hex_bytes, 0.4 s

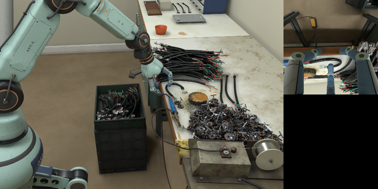R 79 638 1089, 40 91 12, 35 -27 90, 53, tips 0 -35 147, 30 17 146, -30 17 146. Camera 1411, -1 53 85, 100 1 0

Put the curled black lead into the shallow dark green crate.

7FD7E88778008008009FE800800800800800800800800800
